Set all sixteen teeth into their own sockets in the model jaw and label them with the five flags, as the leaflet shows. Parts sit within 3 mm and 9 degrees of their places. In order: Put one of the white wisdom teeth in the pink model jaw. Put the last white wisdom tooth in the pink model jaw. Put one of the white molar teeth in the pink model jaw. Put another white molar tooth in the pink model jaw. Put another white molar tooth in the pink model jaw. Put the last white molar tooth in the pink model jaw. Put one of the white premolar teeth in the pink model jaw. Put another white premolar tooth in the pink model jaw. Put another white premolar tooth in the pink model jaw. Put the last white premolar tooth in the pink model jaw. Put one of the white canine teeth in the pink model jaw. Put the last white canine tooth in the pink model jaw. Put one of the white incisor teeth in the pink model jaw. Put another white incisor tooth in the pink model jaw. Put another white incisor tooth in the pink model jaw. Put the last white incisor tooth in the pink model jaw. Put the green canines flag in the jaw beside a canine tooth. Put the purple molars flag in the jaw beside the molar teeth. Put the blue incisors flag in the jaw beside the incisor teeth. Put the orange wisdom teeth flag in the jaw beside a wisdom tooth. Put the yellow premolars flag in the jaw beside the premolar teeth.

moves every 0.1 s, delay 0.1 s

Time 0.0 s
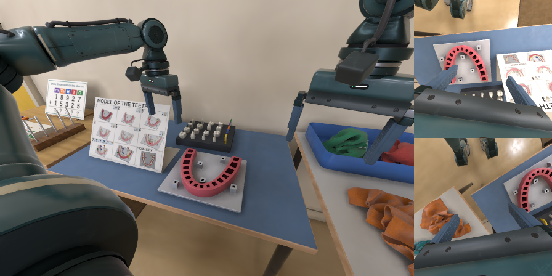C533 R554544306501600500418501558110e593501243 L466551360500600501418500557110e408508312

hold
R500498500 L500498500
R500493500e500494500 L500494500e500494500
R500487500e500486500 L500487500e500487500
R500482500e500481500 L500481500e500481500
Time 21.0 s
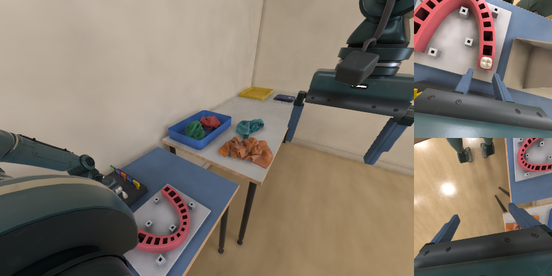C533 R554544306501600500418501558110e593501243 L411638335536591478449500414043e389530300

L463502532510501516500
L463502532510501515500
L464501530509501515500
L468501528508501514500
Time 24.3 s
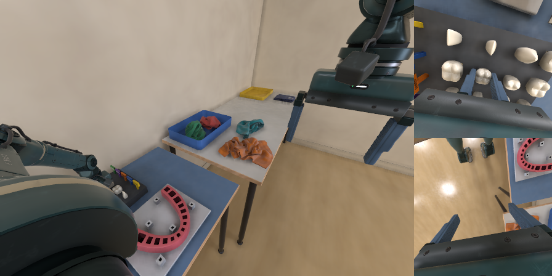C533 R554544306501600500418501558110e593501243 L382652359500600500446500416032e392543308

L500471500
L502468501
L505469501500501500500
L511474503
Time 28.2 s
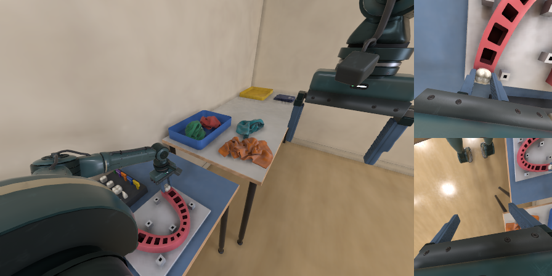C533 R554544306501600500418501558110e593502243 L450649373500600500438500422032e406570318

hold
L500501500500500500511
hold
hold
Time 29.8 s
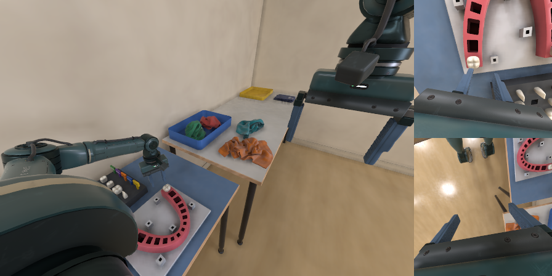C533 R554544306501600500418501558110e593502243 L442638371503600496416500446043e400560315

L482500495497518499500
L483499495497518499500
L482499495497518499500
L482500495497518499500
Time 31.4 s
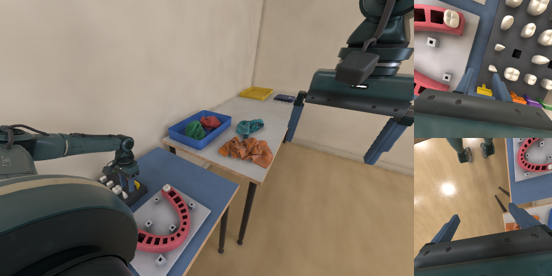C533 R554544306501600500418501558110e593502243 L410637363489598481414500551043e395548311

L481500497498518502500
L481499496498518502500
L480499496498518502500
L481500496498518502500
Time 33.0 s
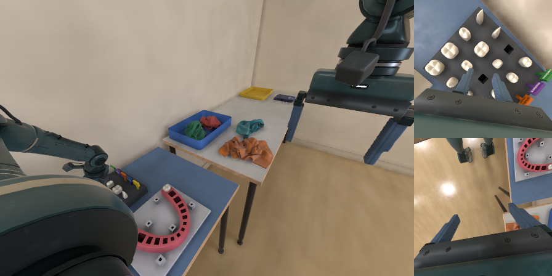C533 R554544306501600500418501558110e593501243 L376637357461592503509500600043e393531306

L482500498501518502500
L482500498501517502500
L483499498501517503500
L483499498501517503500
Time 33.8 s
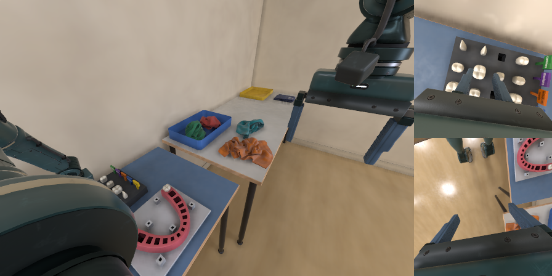C533 R554544306501600500418501558110e593502243 L362637356462589524554500584043e394524304

L494500499
hold
hold
L500500500
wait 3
L501510500500500500509
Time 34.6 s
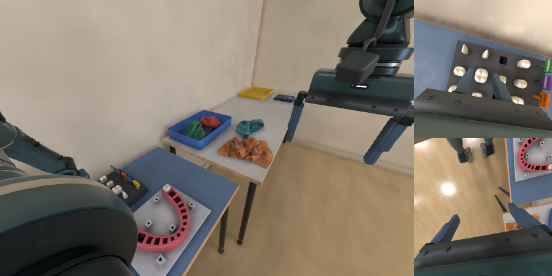C533 R554544306501600500418501558110e593501243 L360637355462589524553500585043e394524304

L501521500
L501526500
L500524500
L500520500
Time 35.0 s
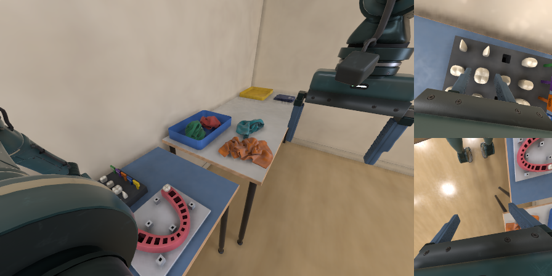C533 R554544306501600500418501558110e593501243 L360644355462589524553500584052e393530306

L500515500
L500508500
hold
hold
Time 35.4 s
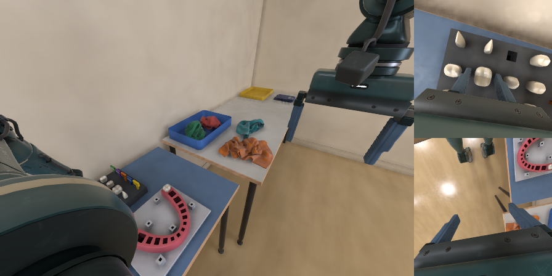C533 R554544306501600500418501558110e593501243 L360651355462589524553500585052e392536307

hold
L500500500500501500480
hold
hold
hold
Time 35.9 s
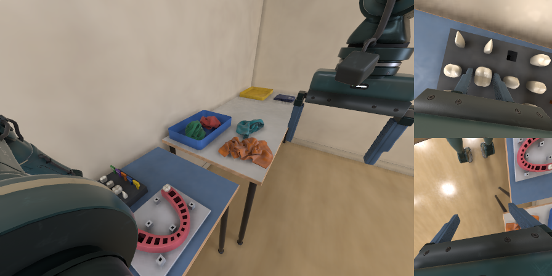C533 R554544306501600500418501558110e593501243 L360651355462589524554500584041e392536307

hold
hold
L500495500
L500486500
L500476500
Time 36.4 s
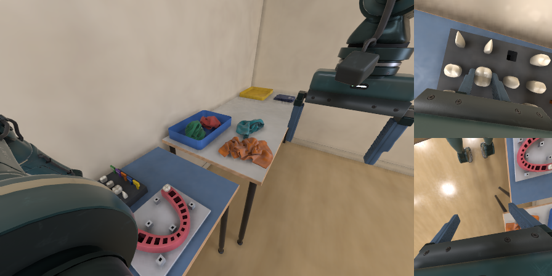C533 R554544306501600500418501558110e593502243 L360650355462589524554500584036e392535307

L500469500
L504466501500499500500
L510466502500498500500
L518471502
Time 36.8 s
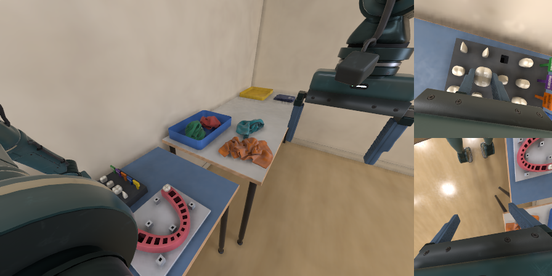C533 R554544306501600500418501558110e593501243 L361638355462589524554500584036e394524305

L526479503500499500500
L535487505500498500500
L544494506500498500500
L549499505500498500500
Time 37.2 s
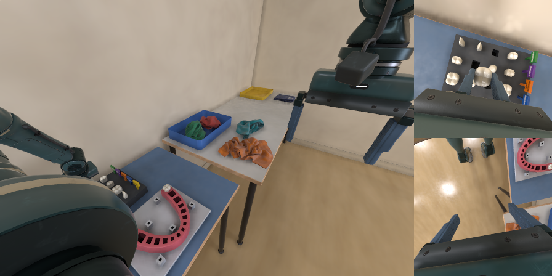C533 R554544306501600500418501558110e593501243 L372628357461589524552500586036e396516303

L551500502500498500500
L552500498500498500500
L550500494500498500500e496516504
L547501489500498499500
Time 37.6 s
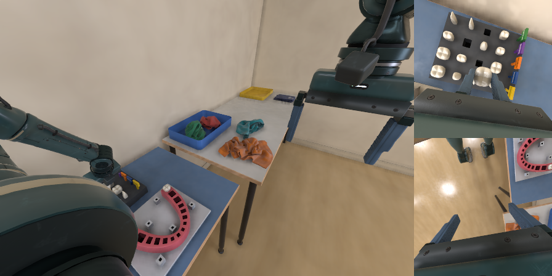C533 R554544306501600500418501558110e593501243 L394627358460589522549500587036e395519304

L542500485500498499500
L537500480
L533500477500499500500
L531501471500498500500
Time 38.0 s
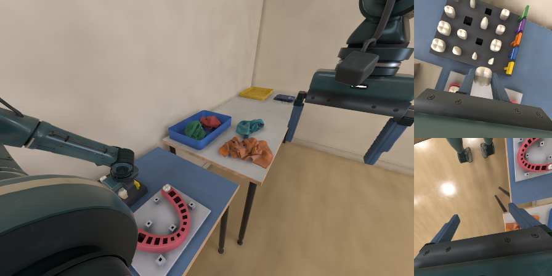C533 R554544306501600500418501558110e593502243 L413627351460589521546500589036e394525306

L528501466499498500500
L528500461499498500500
L528500456500498500500
L526502457500498500500
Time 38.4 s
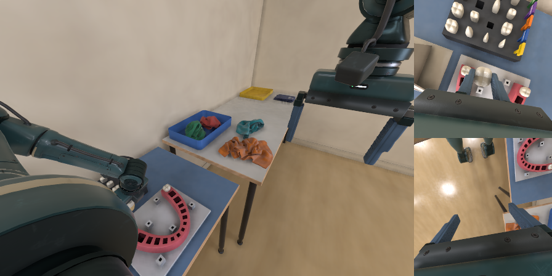C533 R554544306501600500418501558110e593502243 L426627337459589520544500590036e394531308

L523505463500498500500
L517507474
L508509487
L502508495
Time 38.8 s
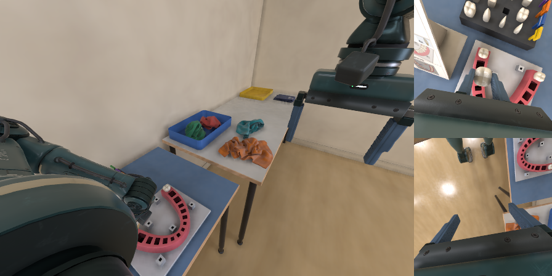C533 R554544306501600500418501558110e593502243 L436629321459589520542499591036e394543310

L501505498
hold
L500501500
hold
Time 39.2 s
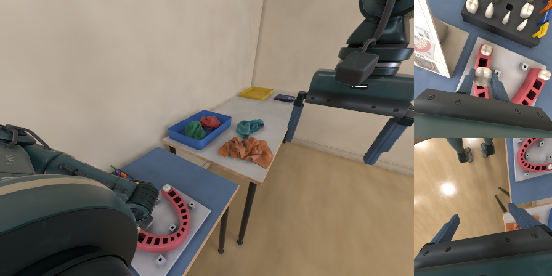C533 R554544306501600500418501558110e593502243 L437631319459589519541500591036e394546310

hold
hold
hold
L491500504
L483502508
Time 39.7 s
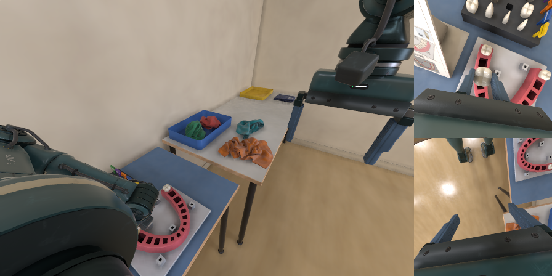C533 R554544306501600500418501558110e593502243 L437632319459589519542500591036e394546310

L480504509
L482506509
L488510506
L495515502
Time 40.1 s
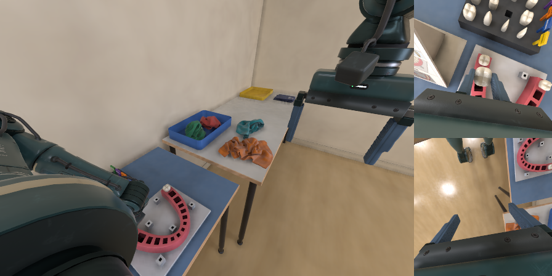C533 R554544306501600500418501558110e593502243 L429634324459589519542500591036e394537309

L499519501
L500520500
L500519500
L500518500
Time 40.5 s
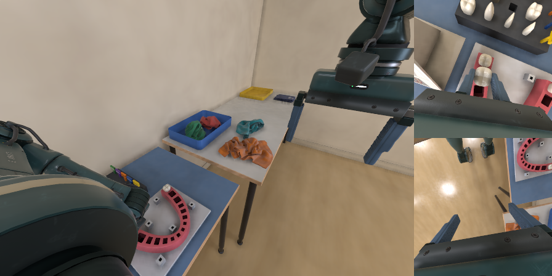C533 R554544306501600500418501558110e593502243 L428642324459589519542500591036e394543310

L500516500
L500514500
L500508500
hold
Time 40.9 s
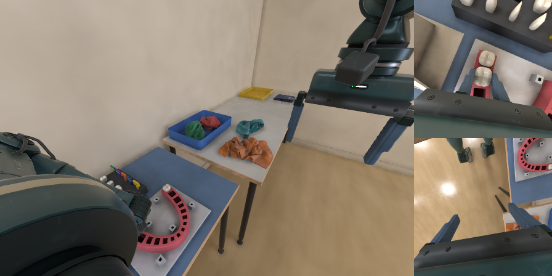C533 R554544306501600500418501558110e593502243 L428649324458589519542500591036e394550310

hold
L500502500499499500510
hold
L500501500500500499500
hold
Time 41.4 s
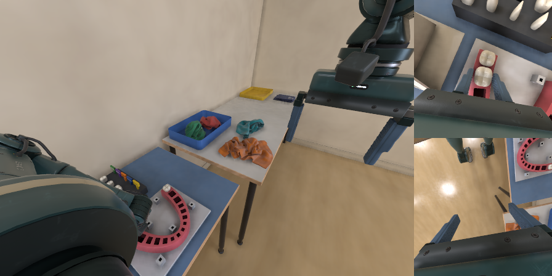C533 R554544306501600500418501558110e593502243 L428649324458589518541501591046e394551310

L500498500
L500491500
L500483500
L500478501500499500500
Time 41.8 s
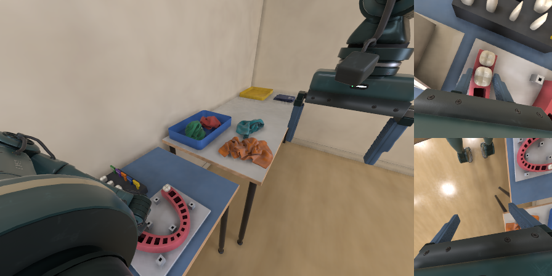C533 R554544306501600500418501558110e593502243 L428648324459589519541500591046e394549310

L500477503500496500500
L499481507500491500500
L499486510499486499500
L498488513499482498500
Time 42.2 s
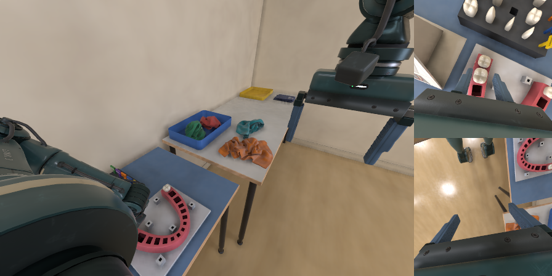C533 R554544306501600500418501558110e593502243 L428638325458589516535500594046e394541310

L498489515500481498500
L499490516500482498500
L499491516500482498500
L498492516500481499500
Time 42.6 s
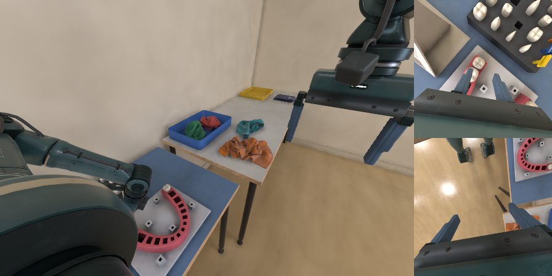C533 R554544306501600500418501558110e593502243 L427633331458591504508500600046e394538309

L498492517500481499500
L498492517500481498500
L497492517500482498500
L496492516501482498500
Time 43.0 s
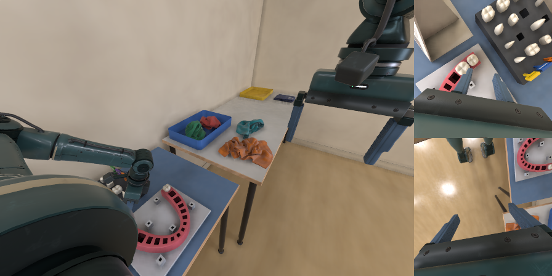C533 R554544306501600500418501558110e593502243 L426630339461592492479500598046e394539309

L494493516501481499500
L491494515501481499500
L490494514501482498500
L487494513501482498500
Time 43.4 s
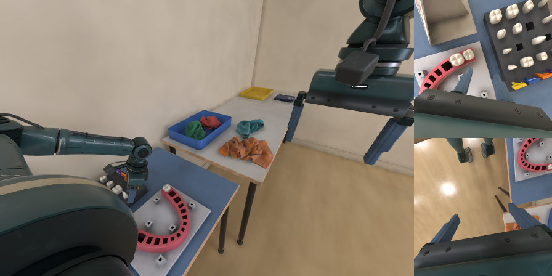C533 R554544306501600500418501558110e593502243 L423626346467593482452500588046e394540310

L485496511501482499500
L483498508501481499500
L483499505502481499500
L482500503502482499500
